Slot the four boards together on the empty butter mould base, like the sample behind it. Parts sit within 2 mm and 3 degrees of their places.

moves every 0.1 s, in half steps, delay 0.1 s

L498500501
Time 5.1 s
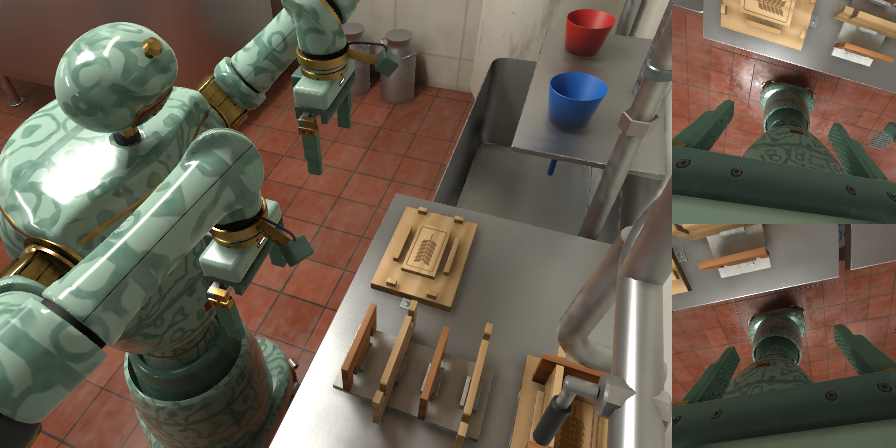C546 R468636345500600500464500407110e425594289 L492619402500600500464500407110e496586471

B501503505
R498498501 B502511518
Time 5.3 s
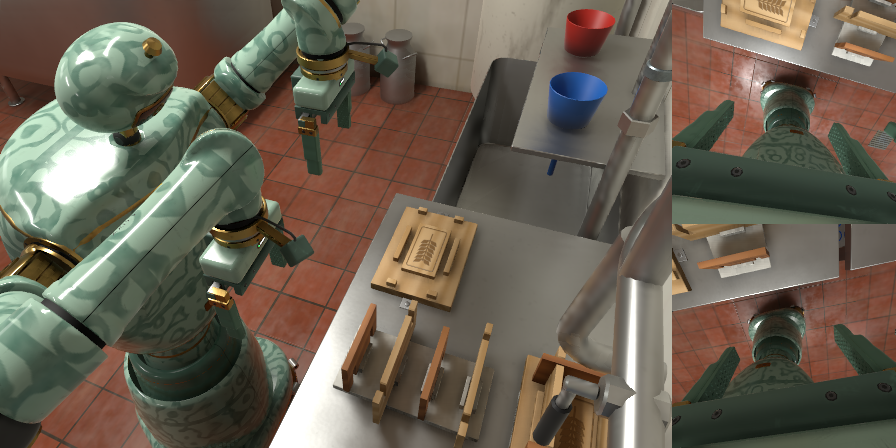C546 R468637345500600500464500407110e425594289 L492619402500600500464500407110e496586471

L502498504 B503521535
B504530550
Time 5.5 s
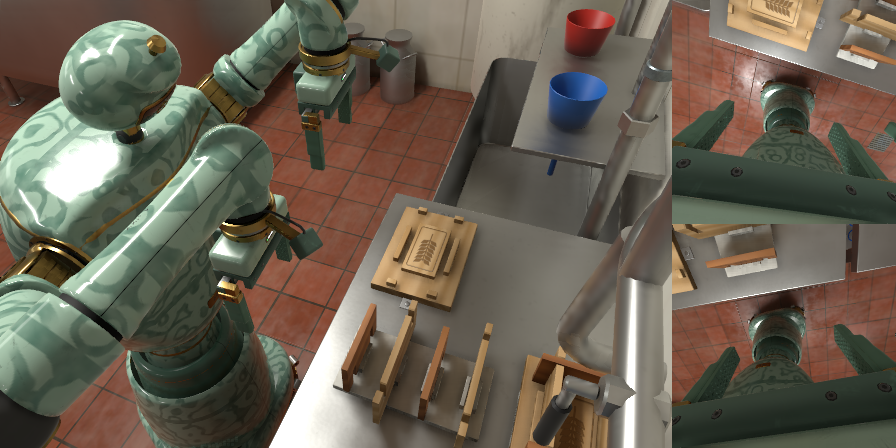C546 R474636352500600501469501405110e433594295 L495619411500600500469501405110e495586481

B504536561
B504540566
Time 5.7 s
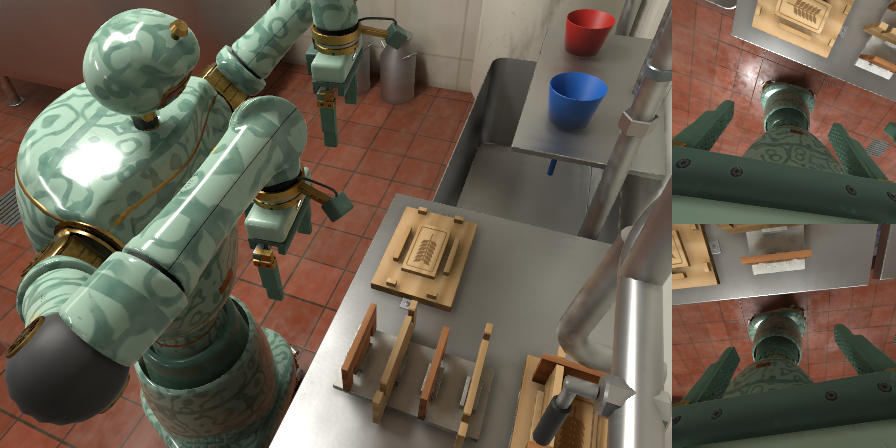C546 R483636367500600500478500403110e447594306 L499619428500600500477500403110e493586497

B505539565
B505536559
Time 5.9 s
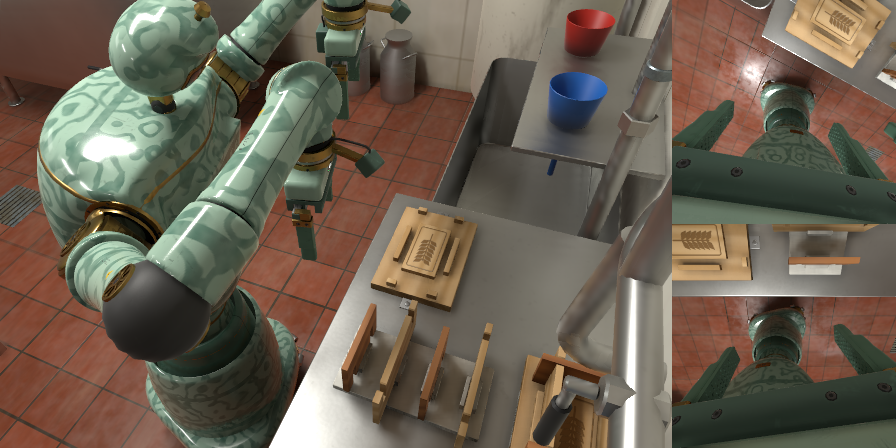C546 R491636385500600500487500401110e462594320 L501619446500600500487500401110e488586514

B504529549
R498500496 B502520534
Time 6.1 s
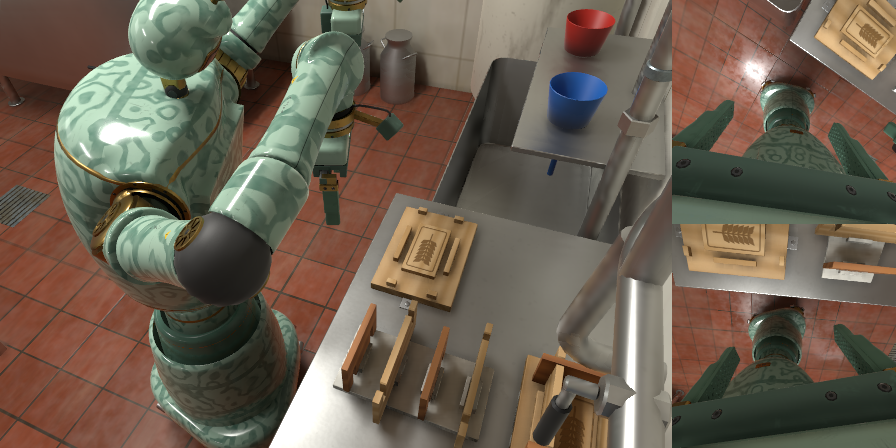C546 R497636399499600500495500400110e472594332 L502619461500600500495500400110e483586527

B501509516
hold
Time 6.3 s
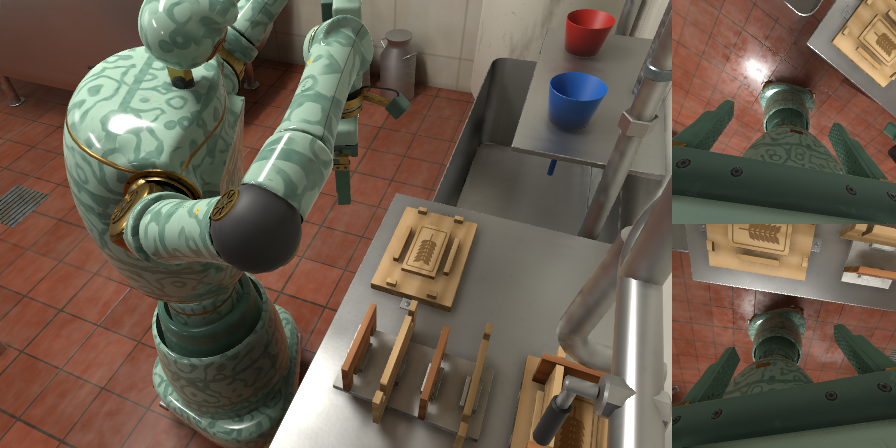C546 R498636405500600500498500400110e476594337 L501619467500600499498499400110e481586532

hold
hold
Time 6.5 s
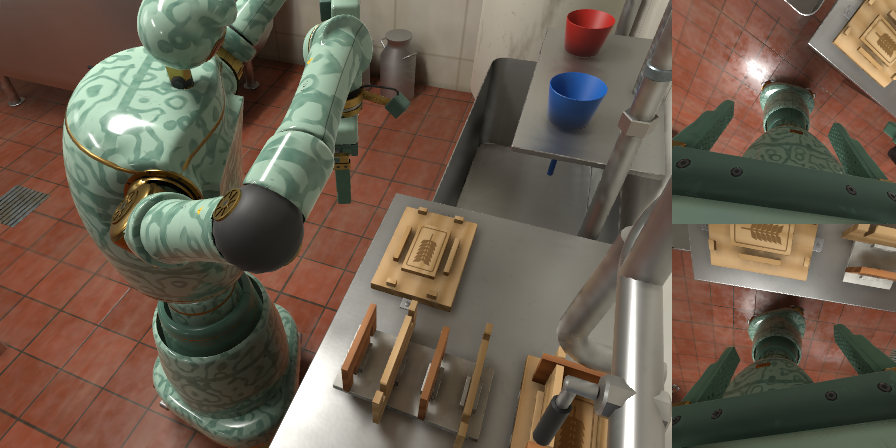C546 R498637403500600500498500400110e476594336 L501619465500600500498500400110e481586532

hold
hold
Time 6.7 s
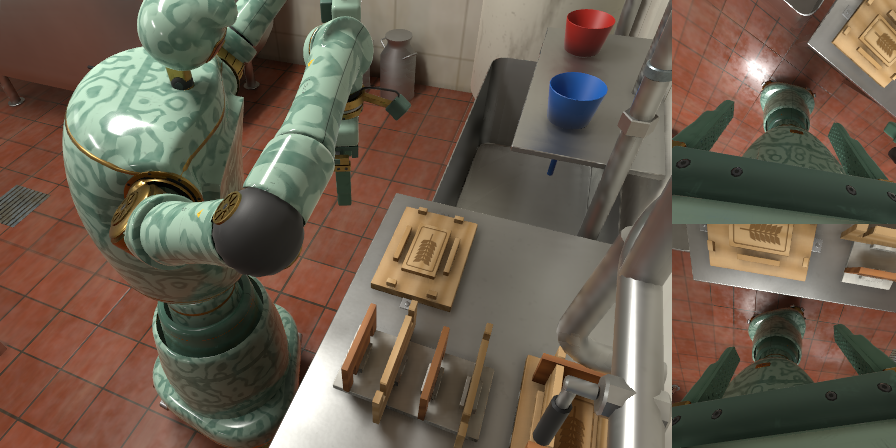C546 R498636403500600500498500400110e476594336 L501619465500600500498500400110e481586532

hold
R513504477500516500460
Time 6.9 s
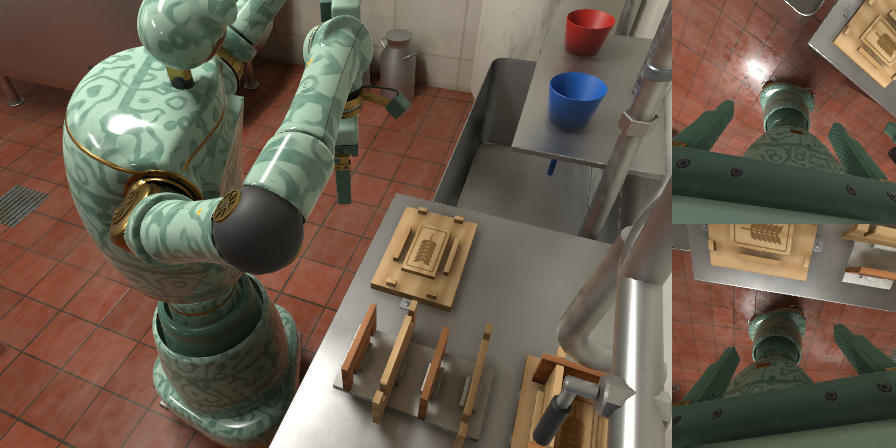C546 R498636403500600500498500400110e476594336 L501619465500600500498500400110e481586532

R526510457500532500460
R530512449500536500460
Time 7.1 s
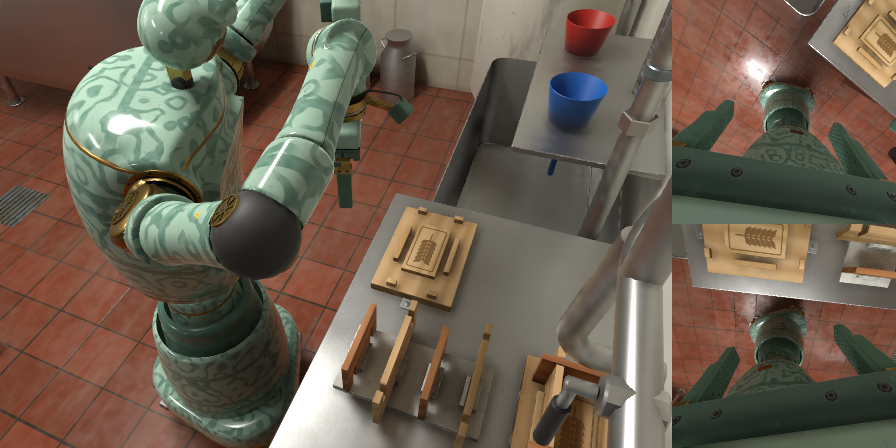C546 R501638399499600500486500401081e474596333 L501619466500600500498500400110e481586532

R530512447500536500460
R530512449500538500466
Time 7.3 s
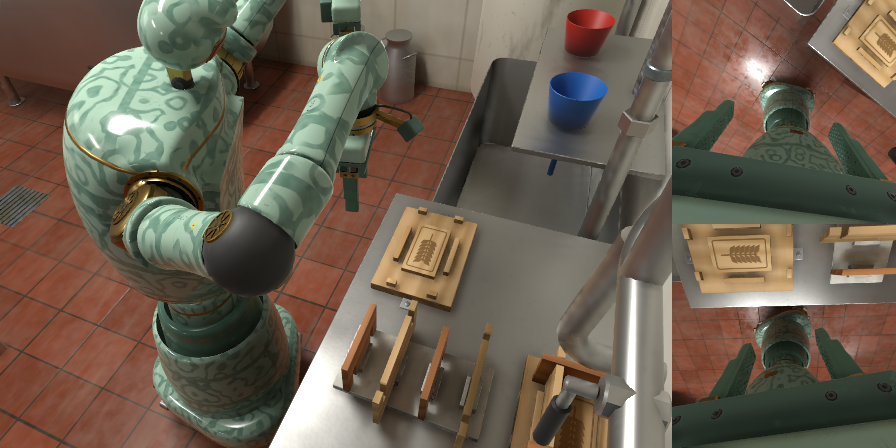C546 R504639393499600500473500404069e473598330 L501619465500600500498500400110e481586532

R528512449500538498500
R528514449500536498500
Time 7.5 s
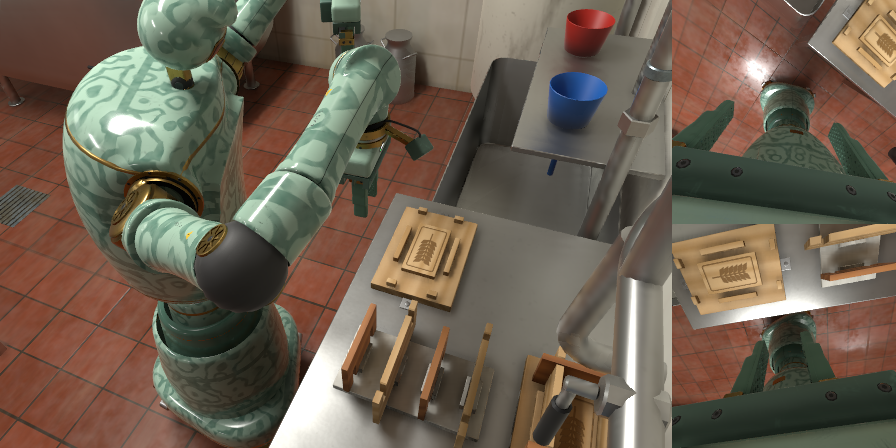C546 R507641388500600501460501409036e471600327 L501619465500600500498500400110e481586532

R528514447498536500500
R528514449498536500500
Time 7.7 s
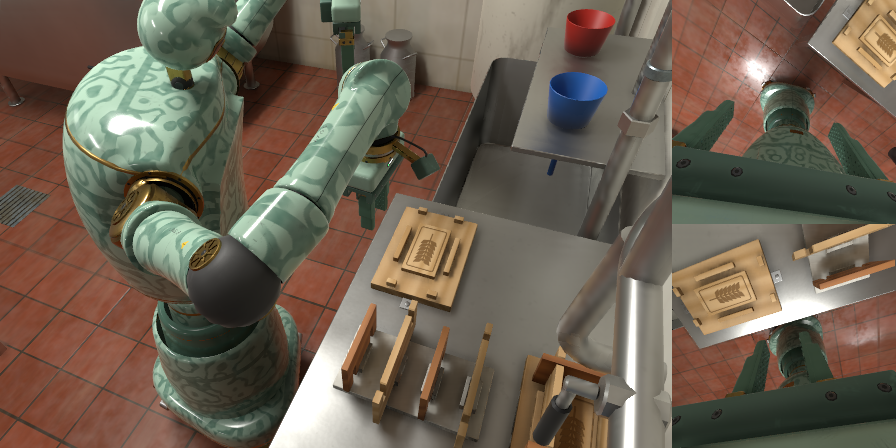C546 R509642383500600501450501413036e470601325 L501619465500600500498500400110e481586532

R526514449500538500500
R526514449500538498500
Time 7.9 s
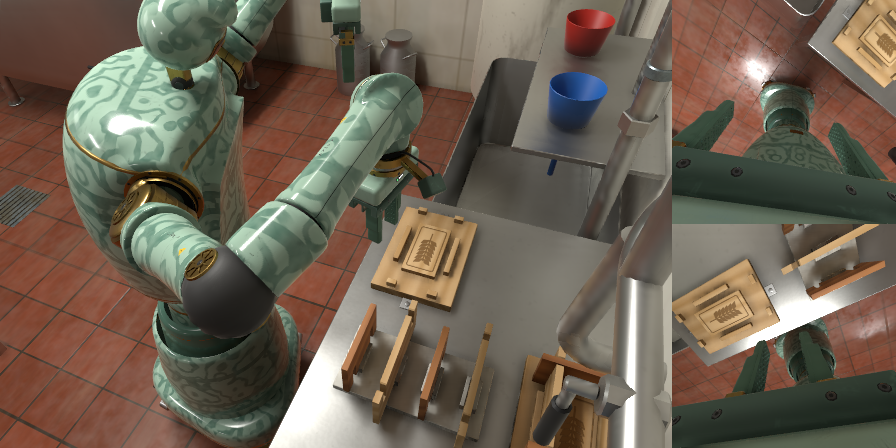C546 R513644376499600501436500423036e467603322 L501619466500600500498500400110e481586532

R528514449500536498500
R530516451500536500500
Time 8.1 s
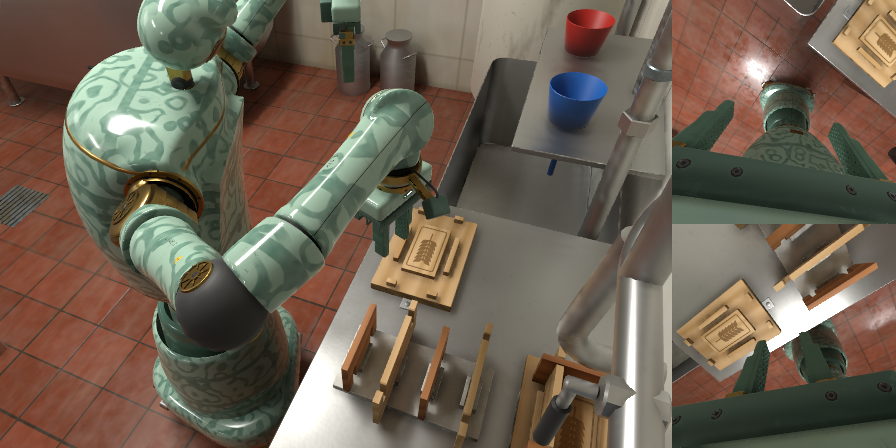C546 R516646370500600501426501433036e466605320 L501619465500600500498500400110e481586532

R530516449498536500500
R530516451498536500500
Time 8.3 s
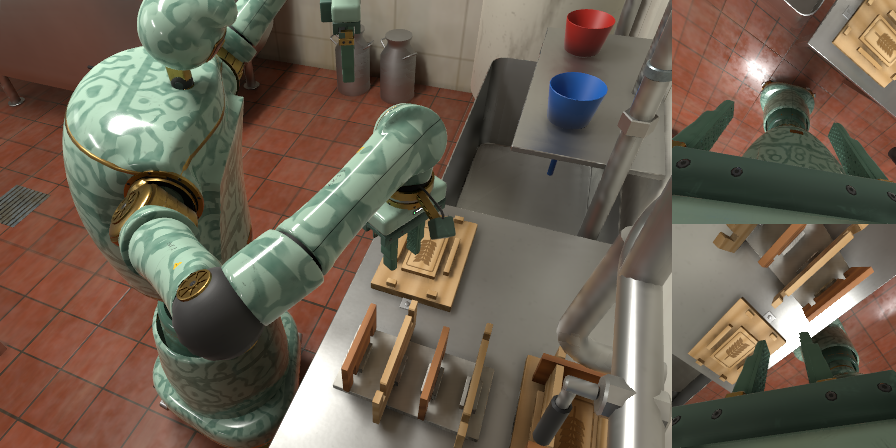C546 R519648365500600500417500444036e465607319 L501619465500600500498500400110e481586532

R530516451500536498500
R530518451500538498500
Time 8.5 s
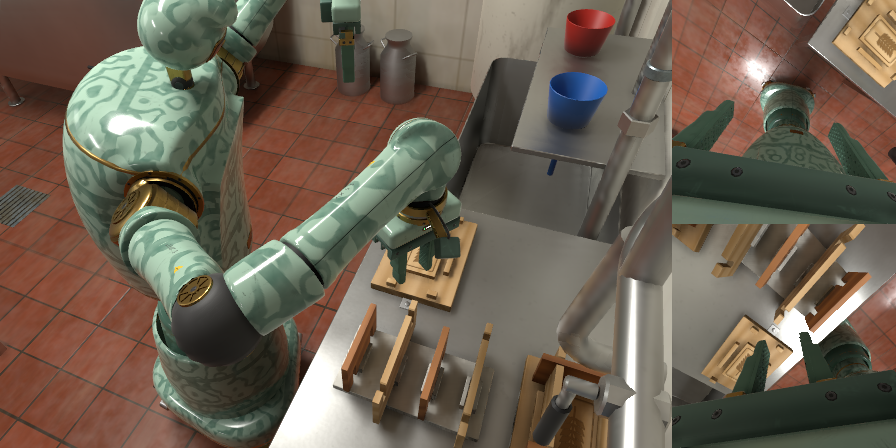C546 R522650359500600500410500456036e465608318 L501619465500600500498500400110e481586532

R530518453500538500500
R532518455500536500500
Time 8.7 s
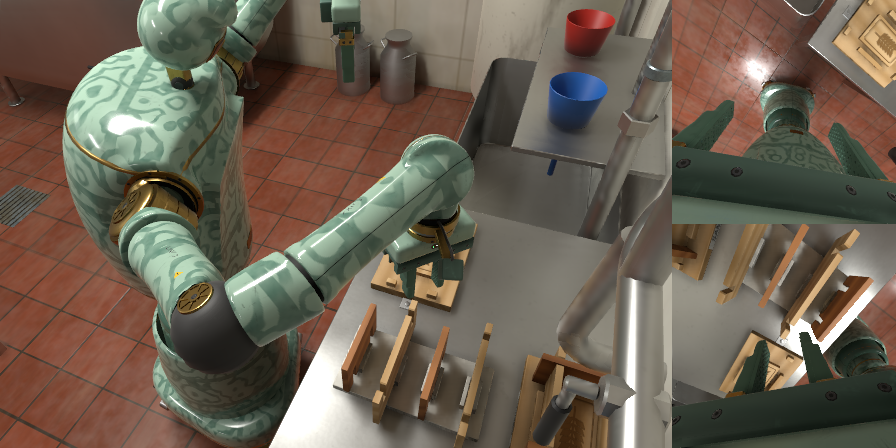C546 R525651355500600501406500466036e465609317 L501619465500600500498500400110e481586532

R534518454500536498500
R534520454498536498500
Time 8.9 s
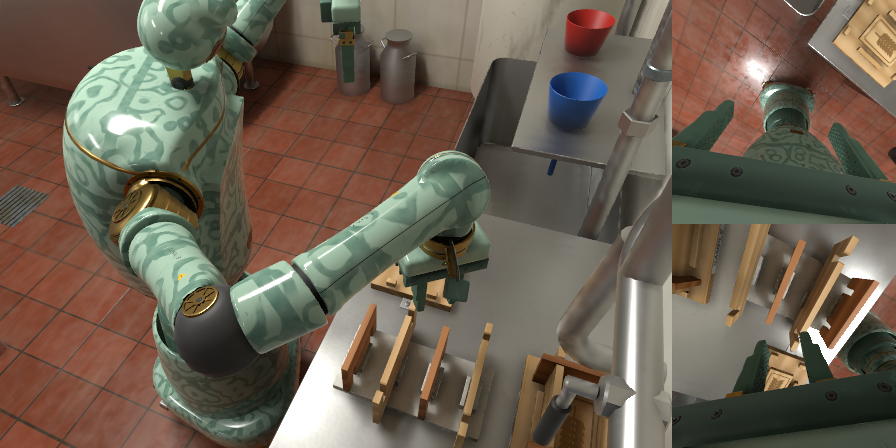C546 R529654349500600501402500482036e466611317 L501619465500600500498500400110e481586532

R534520454498536500500
R534522458500536500500
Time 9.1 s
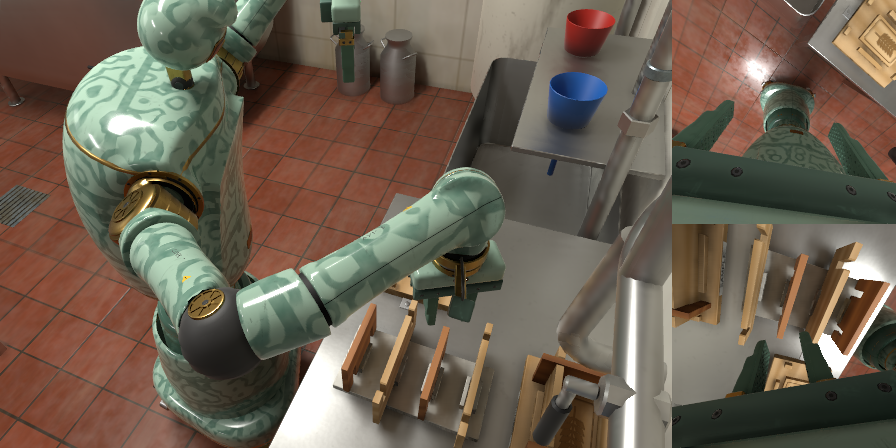C546 R532656345500600500400500493036e466612317 L501619465500600500498500400110e481586532

R536524458500536498500
R534528460500536498500
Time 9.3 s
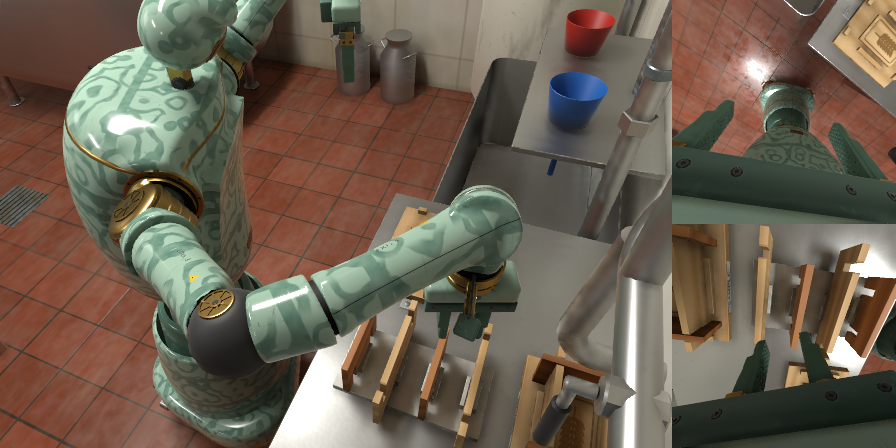C546 R537659339500600501401500510036e469614318 L501619465500600500498500400110e481586532

R530530465500536500500
R521530475500536500500
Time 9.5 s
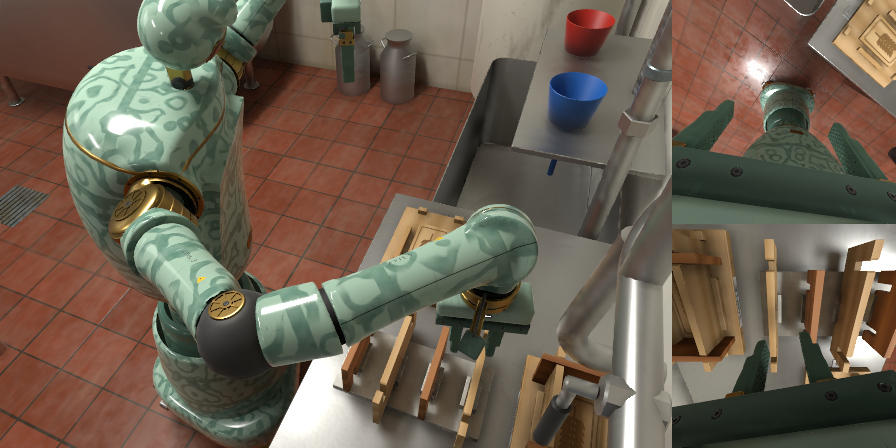C546 R540662336500600501402500520036e470615319 L501619465500600500498500400110e481586532

R513526487498534498500
R506516494498522498500
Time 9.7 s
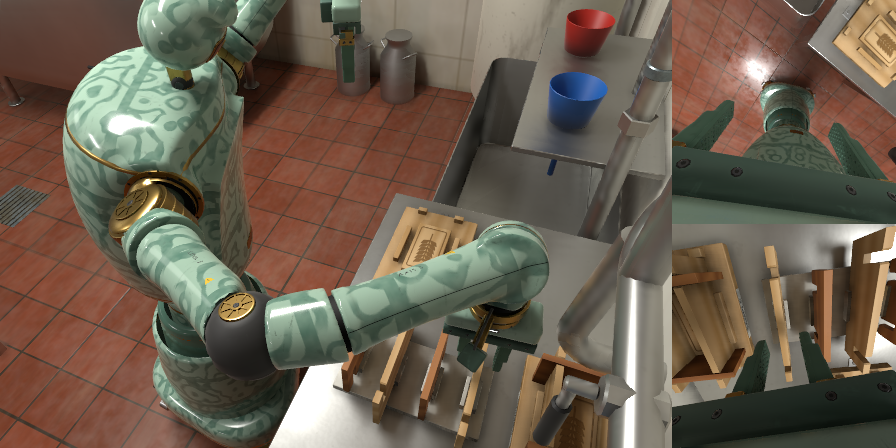C546 R542666333500600500407500537036e472617319 L501619465500600500498500400110e481586532

hold
hold
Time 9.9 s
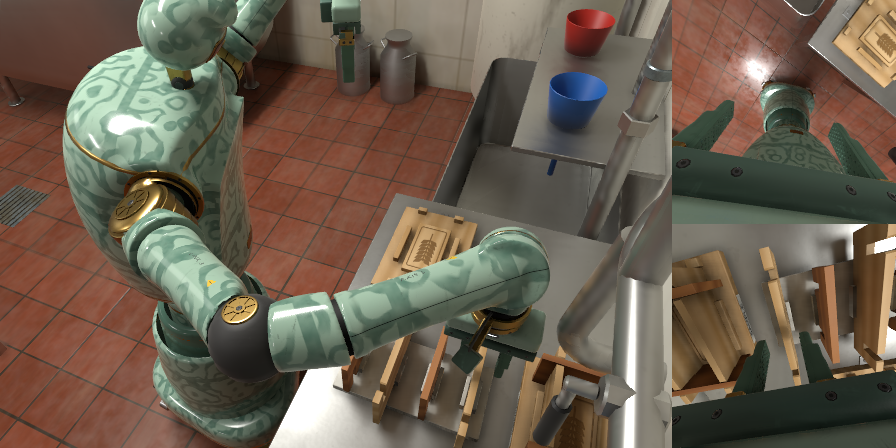C546 R542666333500600500408500540036e472618319 L501619465500600500498500400110e481586532

R498498502
R498502500
R496520498
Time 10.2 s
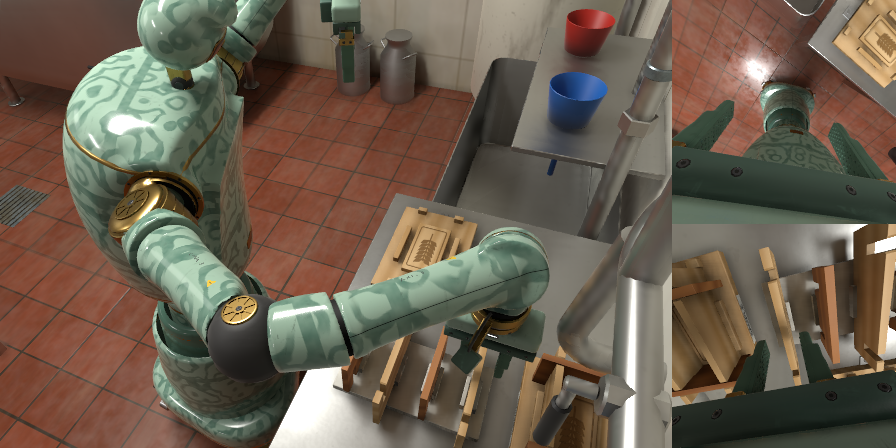C546 R542666333500600500408500539036e471618319 L501619465500600500498500400110e481586532

R494540496
R496556498
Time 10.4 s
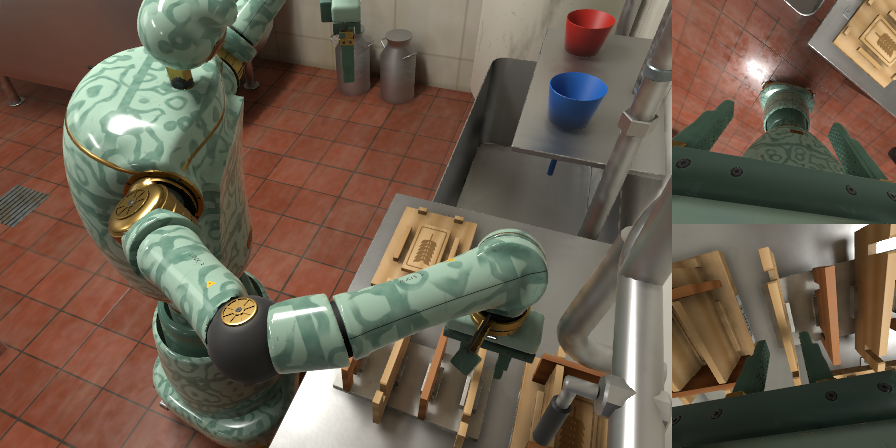C546 R542668333500600500408500539036e471619319 L501619465500600500498500400110e481586532

R498562500
R498548500
